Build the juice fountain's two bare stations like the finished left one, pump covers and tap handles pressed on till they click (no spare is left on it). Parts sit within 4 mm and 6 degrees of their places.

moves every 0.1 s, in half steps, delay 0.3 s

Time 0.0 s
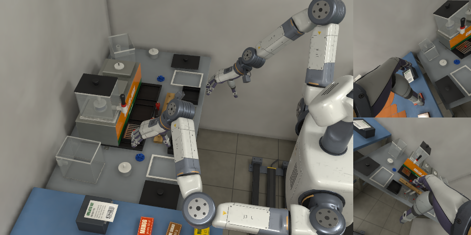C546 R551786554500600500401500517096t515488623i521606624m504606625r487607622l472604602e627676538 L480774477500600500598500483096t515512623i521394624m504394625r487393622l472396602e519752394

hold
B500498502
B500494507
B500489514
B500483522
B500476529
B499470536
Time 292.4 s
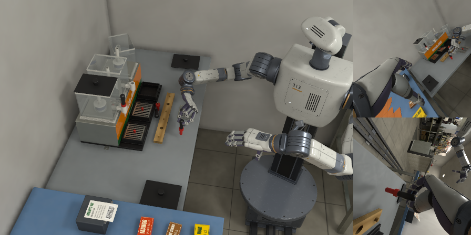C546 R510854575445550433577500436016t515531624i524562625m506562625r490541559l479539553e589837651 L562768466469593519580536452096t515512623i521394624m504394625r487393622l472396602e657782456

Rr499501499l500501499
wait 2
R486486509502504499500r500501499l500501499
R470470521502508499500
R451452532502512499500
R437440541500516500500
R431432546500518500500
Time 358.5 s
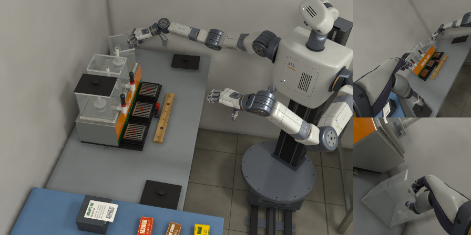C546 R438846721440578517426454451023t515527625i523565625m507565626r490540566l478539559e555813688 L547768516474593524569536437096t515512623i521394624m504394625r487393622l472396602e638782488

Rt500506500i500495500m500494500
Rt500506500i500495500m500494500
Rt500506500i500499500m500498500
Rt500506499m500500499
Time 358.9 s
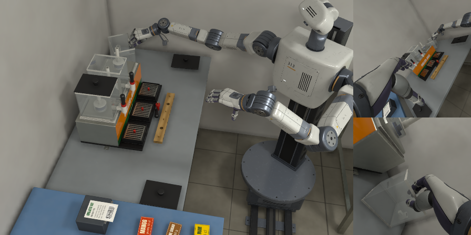C546 R438846721440578517426454451011t515533625i523559626m507558626r490540566l478539559e555813688 L547768516474593524569536437096t515512623i521394624m504394625r487393622l472396602e638782488

Rt501505498i500497499m500496498
Rt501511495i499492497m499491496r500501498l501500498
Rt502518492i498488495m499487494r500500497
Rt502520492l501501497
Ri498492497r500500497
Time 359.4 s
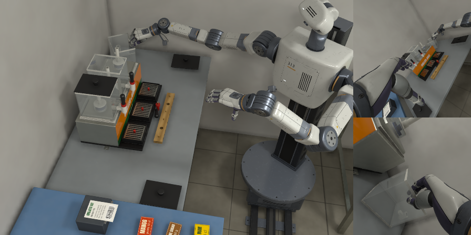C546 R438846721441578517426454451003t515538625i524558626m507556626r490540566l478539559e555813688 L547768516474593524569536437096t515512623i521394624m504394625r487393622l472396602e638782488

R500498500r500500497l501500498
R500488500r500500497l500500498
R500476500m498489494r500500497l500500498
R502466499
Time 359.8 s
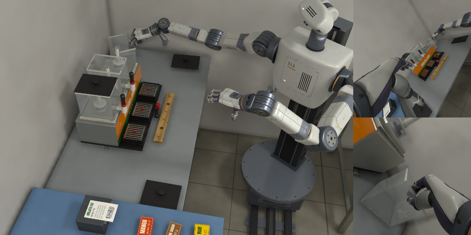C546 R438846721441579517426455451000t515539624i523554624m508553625r490540563l479540556e555813688 L547768516474593524569536437096t515512623i521394624m504394625r487393622l472396602e638782488

R502464499i499493498r500501497l500501498
R502472499
R502482499501498502500t503520492i499494498m497487493l500501498
R502490499i499495498m496485492r499501498l500501498
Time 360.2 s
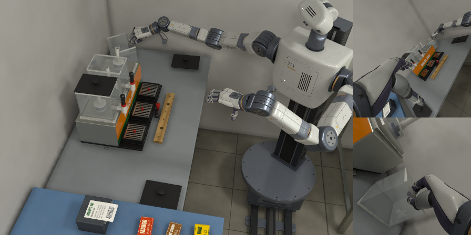C546 R438843721441579518425455451000t515539624i523553624m508554626r490540559l479540554e556812690 L547768516474593524569536437096t515512623i521394624m504394625r487393622l472396602e638782488

hold
hold
Rt506520492i499496498r500502499
hold
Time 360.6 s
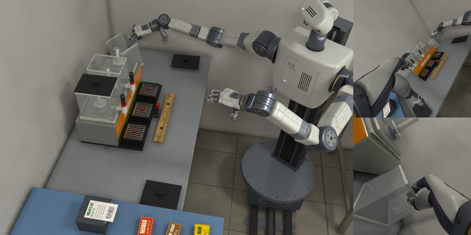C546 R438839721441579517426455450000t514539624i523552624m508556627r490541557l478541552e556811691 L547768516474593524569536437096t515512623i521394624m504394625r487393622l472396602e638782488

R500498500499500503500
hold
hold
hold
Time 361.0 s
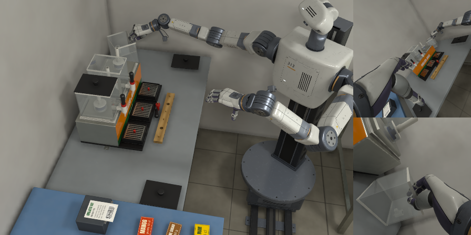C546 R438839721441579517426455450000t513539624i523553624m502554626r490543556l478542551e556811691 L547768516474593524569536437096t515512623i521394624m504394625r487393622l472396602e638782488

hold
R502496499
R501494497
hold
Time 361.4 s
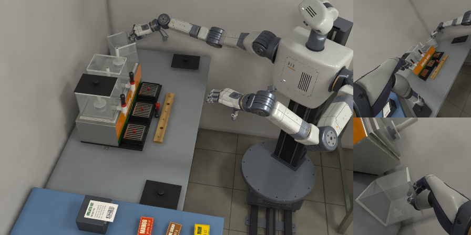C546 R438839721440578517426454450000t513539624i523553624m502554626r490543556l478542551e556811691 L547768516474593524569536437096t515512623i521394624m504394625r487393622l472396602e638782488

hold
hold
hold
Re506494508
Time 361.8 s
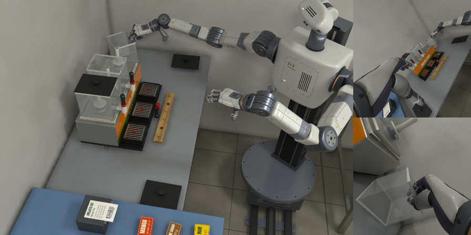C546 R438839721440578517426454450000t513539624i523553624m502554626r490543556l478542551e556811691 L547768516474593524569536437096t515512623i521394624m504394625r487393622l472396602e638782488

Re510484515
Rt504519492i499494498m503486491e512478521
Re509476520
Re509474518
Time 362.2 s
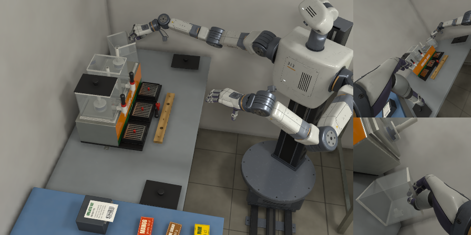C546 R438839721440578517426454451000t513539624i523553624m502554626r490543556l478542551e557811691 L547768516474593524569536437096t515512623i521394624m504394625r487393622l472396602e638782488

Re508472516
R502498499e505474515
Re503478512
hold
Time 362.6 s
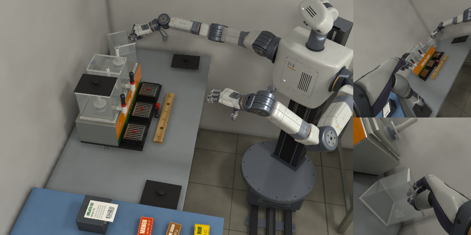C546 R438839721440578517426454450000t513539624i523553624m501552625r490543556l478542551e558805695 L547768516474593524569536437096t515512623i521394624m504394625r487393622l472396602e638782488

Ri498494497m504486491
hold
hold
R504500498502506508500
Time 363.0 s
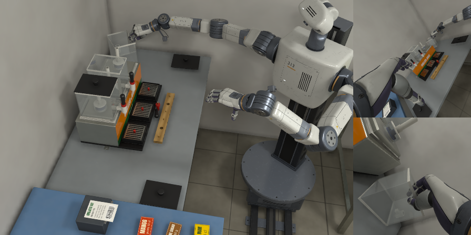C546 R438839721440578517426454450000t513539624i523553624m501553625r490543556l478542551e559801697 L547768516474593524569536437096t515512623i521394624m504394625r487393622l472396602e638782488

R505500497504512514500
R510502498504516518500
R510500498505516520500
R510502498505516520500
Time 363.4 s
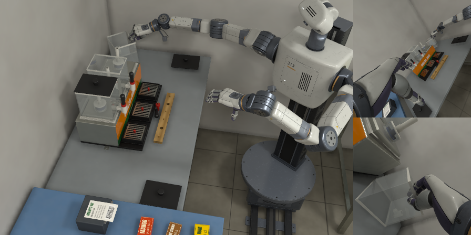C546 R438839721440578518426454451000t513539624i522553624m503553625r490543556l478542551e560801698 L547768516474593524569536437096t515512623i521394624m504394625r487393622l472396602e638782488

R509500496505518520500
R509502496505518520500
R508502494505518520500
R509502491504520518500
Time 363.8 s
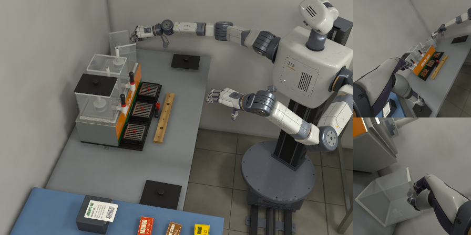C546 R440839721433569528427447458000t513539624i522553624m503553626r490543556l478542551e567807700 L547768516474593524569536437096t515512623i521394624m504394625r487393622l472396602e638782488

R510498489503522516500
R514496482502524513500
R516496477500526509500
R518496472498528505500
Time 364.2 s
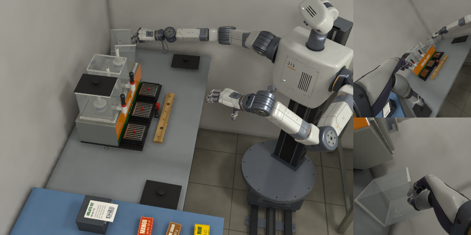C546 R441840720430560539429439465000t513539624i522553624m503553626r490543556l478542551e572814700 L547768516474593524569536437096t515512623i521394624m504394625r487393622l472396602e638782488

R518496472499530503500e496482506
R516496473498530501500e496506495
R516496473498530501500e494522487
R518494472496530502500e490522485
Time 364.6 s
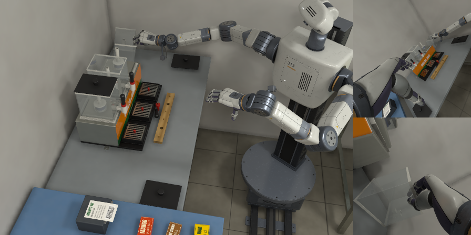C546 R444840717435556550427435478000t513539624i522553624m503554626r490543556l478542551e573808703 L547768516474593524569536437096t515512623i521394624m504394625r487393622l472396602e638782488

R518496472496528502500
R518494472498530501500
R516494473498530501500
R516494473499530503500
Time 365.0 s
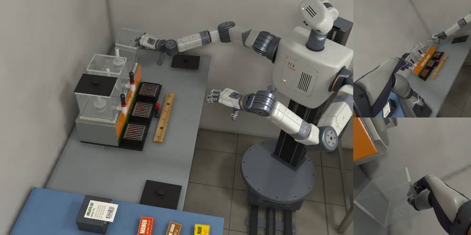C546 R447839712446558561424435495000t513539623i522552624m503554626r490543556l478542551e572810702 L547768516474593524569536437096t515512623i521394624m504394625r487393622l472396602e638782488

R516494473499528503500
R516494473498528501500e467504478
R516496473498530501500t504520493i499495499e464500475
R516496473498530501500
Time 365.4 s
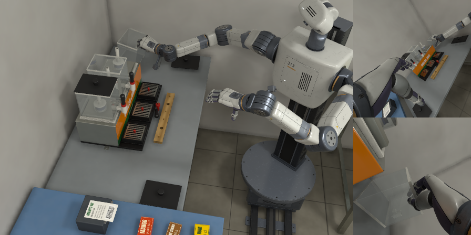C546 R451839707459559570425435512000t513539623i522552624m503554626r490543556l478542551e567812698 L547768516474593524569536437096t515512623i521394624m504394625r487393622l472396602e638782488

R517496474498528501500
R517494474497528499500
R517496474496526497500
R516498473495524494500
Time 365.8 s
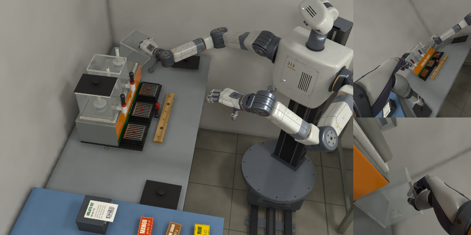C546 R455839701474561575429435528000t512539624i522553624m503554626r490543556l478542551e561813693 L547768516474593524569536437096t515512623i521394624m504394625r487393622l472396602e638782488

R516500473494522492500
R515500475494522492500
R516502477493520490500
R516502477493518490500
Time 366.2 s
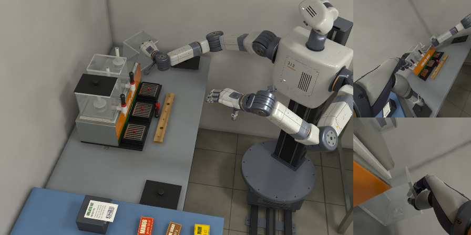C546 R458839696489564576434438542000t512539624i522552624m503554626r490543556l478542551e555815687 L547768516474593524569536437096t515512623i521394624m504394625r487393622l472396602e638782488

R516500477493518490500
R514500478493518490500
R512502479494516492500e480500476
R509502487497510493500
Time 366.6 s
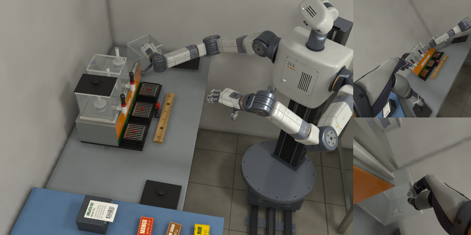C546 R462840691504568573436445554000t512539624i522552624m503554626r490543556l478542551e551817681 L547768516474593524569536437096t515512623i521394624m504394625r487393622l472396602e638782488

R506498493
R502496499502502499500
R502498499
R501498497502500499500
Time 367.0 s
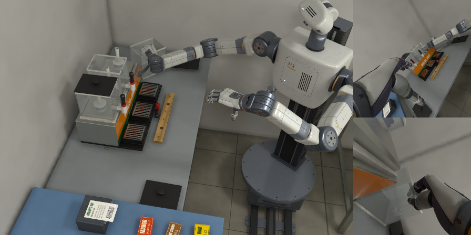C546 R465840687515571569439452563000t512539624i522552624m503554626r490543556l478542551e547817677 L547768516474593524569536437096t515512623i521394624m504394625r487393622l472396602e638782488

R501498497
hold
hold
R499508503504506500500
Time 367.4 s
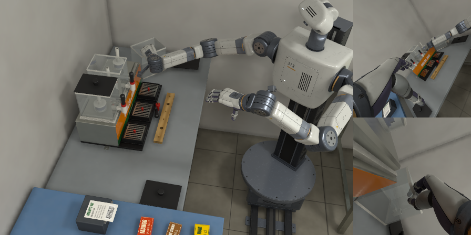C546 R465840687516571569439452564000t512539624i522552625m503554626r490543556l478542551e547817676 L547768516474593524569536437096t515512623i521394624m504394625r487393622l472396602e638782488

R498520501509510500500
R497526499509510500500
R499522498506506499500
R500514500
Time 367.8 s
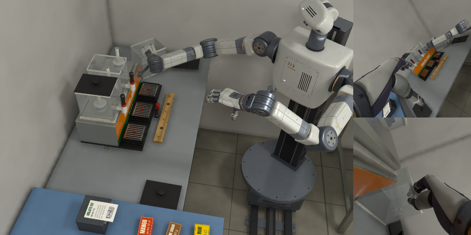C546 R465841687517570569440452564000t512539624i522552624m503554626r490543556l478542551e546818676 L547768516474593524569536437096t515512623i521394624m504394625r487393622l472396602e638782488

R503508501
R500502500
hold
hold
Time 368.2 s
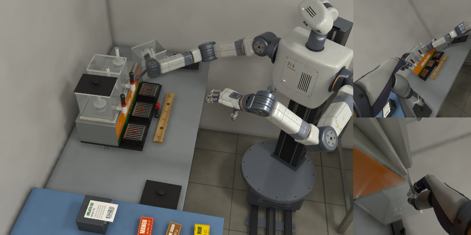C546 R465846687521568570443450565000t512539624i522552624m503554626r490543556l478542551e545820671 L547768516474593524569536437096t515512623i521394624m504394625r487393622l472396602e638782488

hold
hold
R500500500500500500500t502510497i500497499m502491495
Rt499500500i500499500m500499500
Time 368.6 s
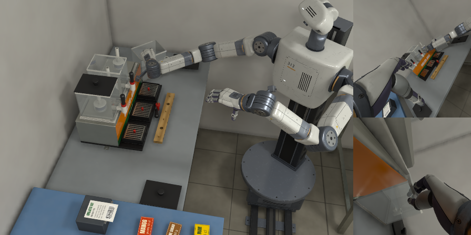C546 R465846688521568570443450565000t512539624i522552624m503554626r490543556l478542551e545820671 L547768516474593524569536437096t515512623i521394624m504394625r487393622l472396602e638782488

Rt500498500i500502500m499502500
R500500500t500496500i500504500m499504500
Rt501490500i500512500m499511499r500499502l500499501
Rt503486500i501514501m500514499r500496503l501497503
Rt502490500m502510499r500499505l501498505
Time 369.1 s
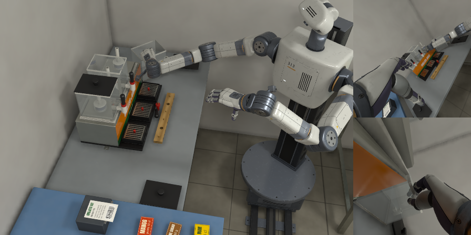C546 R465846688521568570443450565002t512537624i522553625m503556627r490543556l478542551e545820671 L547768516474593524569536437096t515512623i521394624m504394625r487393622l472396602e638782488

Rr500499504
Rt501500500m503500500r500500507l500500503
R500502500r500499505l500501503
Rl500500503
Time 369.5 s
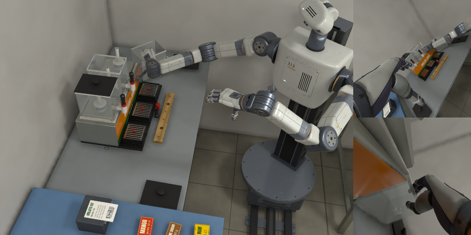C546 R465846688521568570443450565027t514525624i523567625m503569626r490540559l479539554e545820671 L547768516474593524569536437096t515512623i521394624m504394625r487393622l472396602e638782488

Rr500500502
hold
Rl500500501
hold
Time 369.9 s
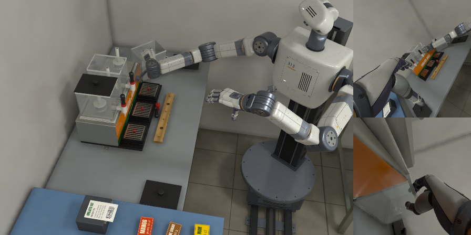C546 R465846688521568570443450565028t515525624i523568626m506569625r490540565l478540558e545820671 L547768516474593524569536437096t515512623i521394624m504394625r487393622l472396602e638782488

Re503510492
Re508530479
Re514548465
Re516554455
Re516550450
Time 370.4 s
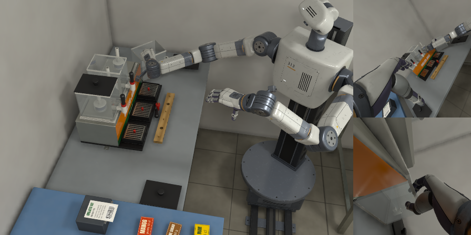C546 R464846688521568570443450565028t515525624i523568626m506569625r490540566l478539559e545821671 L547768516474593524569536437096t515512623i521394624m504394625r487393622l472396602e638782488

Re514546445
Re512542441
Re509538436
Re507528444
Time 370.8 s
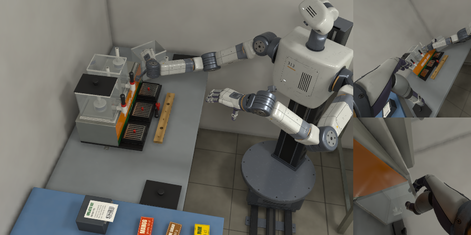C546 R464846688521568570443451565028t515525624i523568626m506569625r490540566l478539559e548830663 L547768516474593524569536437096t515512623i521394624m504394625r487393622l472396602e638782488

hold
hold
R501500502
hold
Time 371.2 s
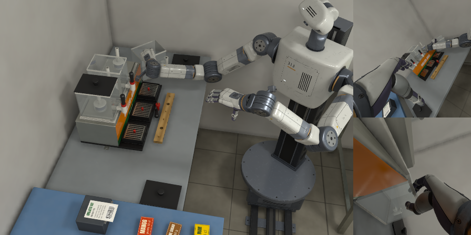C546 R464846688521568570443451565028t515525624i523568626m506569625r490540566l478539559e550838651 L547768516474593524569536437096t515512623i521394624m504394625r487393622l472396602e638782488

hold
R500478500t500499500i501501500m500501500
R500454500
R503442501
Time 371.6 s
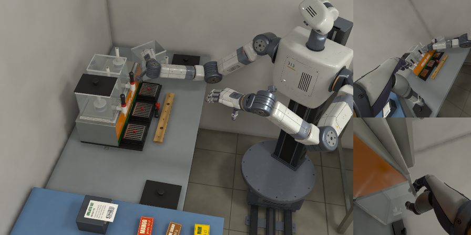C546 R465846688521568570443450565028t515525624i523568626m506569625r490540566l478539559e550838650 L547768516474593524569536437096t515512623i521394624m504394625r487393622l472396602e638782488

R505450502500496500500i500501500
R510468502497490499500
R515484504496484500500
R524494509494476501500
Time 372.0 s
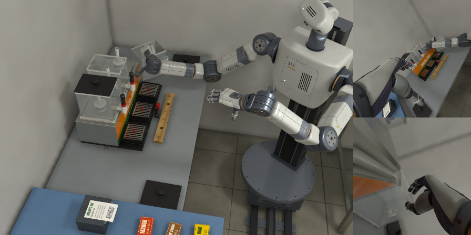C546 R465838688521568571442450565030t515525624i524569626m506569626r490540566l478539559e549837651 L547768516474593524569536437096t515512623i521394624m504394625r487393622l472396602e638782488

R532496511494470501500
R537496513491464500500
R540496514491462500500
R540496514491462500500
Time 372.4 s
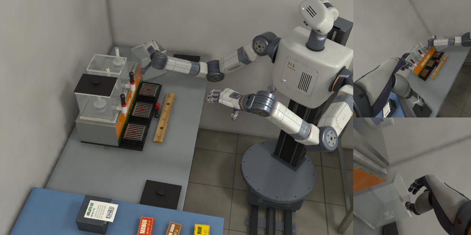C546 R468835689512570570435452559030t515525624i524570626m506570626r490540566l478539559e554840655 L547768516474593524569536437096t515512623i521394624m504394625r487393622l472396602e638782488

R540498514491462500500
R538496515489462501500
R536496516489462501500
R532496516492464502500
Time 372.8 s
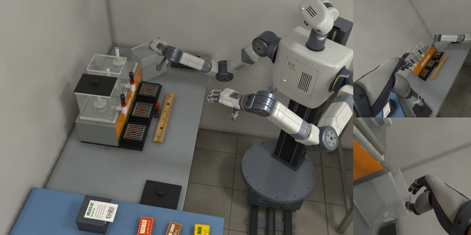C546 R475834692494574567421455543030t515525624i524570626m506570626r490540566l478539559e568846663 L547768516474593524569536437096t515512623i521394624m504394625r487393622l472396602e638782488

R528498518492464502500
R525496519491462500500
R522496518489462501500e558484552
R518496520489462501500
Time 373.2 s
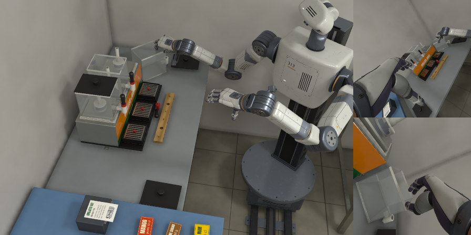C546 R481833694477578558413456524030t515525624i524570626m506570626r490540566l478539559e582849670 L547768516474593524569536437096t515512623i521394624m504394625r487393622l472396602e638782488

R514498520489462501500
R510498522491460500500
R508498521489460501500
R503496521489462501500
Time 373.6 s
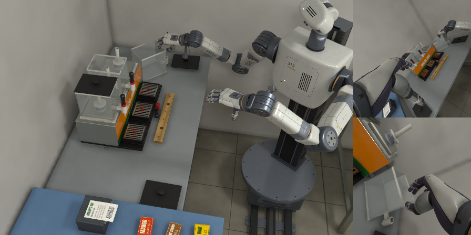C546 R485833698463581545410457503030t515525624i524570626m506570626r490540566l478539559e593847679 L547768516474593524569536437096t515512623i521394624m504394625r487393622l472396602e638782488

R500496522489462501500
R496496524489462501500
R494496525489460501500
R491498524489462501500
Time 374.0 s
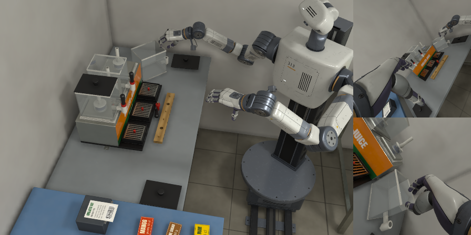C546 R486832701453584529412457482030t515525624i524570626m506570626r490540566l478539559e602839690 L547768516474593524569536437096t515512623i521394624m504394625r487393622l472396602e638782488

R491496524489462501500
R491498524489462501500
R491496522489462501500
R491496518492468502500
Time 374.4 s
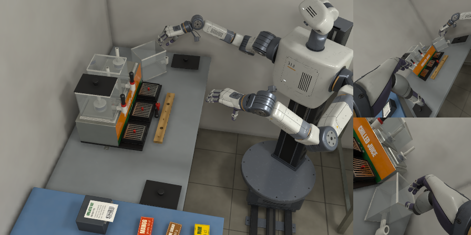C546 R484832706448585510419455463030t515525624i524570626m506570626r490540566l478539559e604830699 L547768516473593524569536437096t515512623i521394624m504394625r487393622l472396602e638782488

R493500514494476501500
R495510509496484502500
R498520505498490501500
R498518501
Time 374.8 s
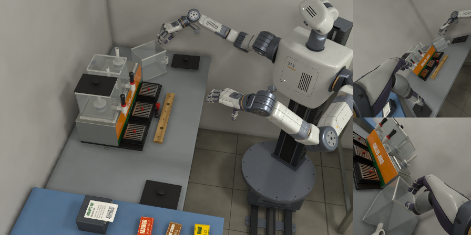C546 R483831710447584492430451448030t515525624i524570626m506570626r490540566l478539559e597826701 L547768516474593524569536437096t515512623i521394624m504394625r487393622l472396602e638782488

R500512500
hold
hold
R500500500
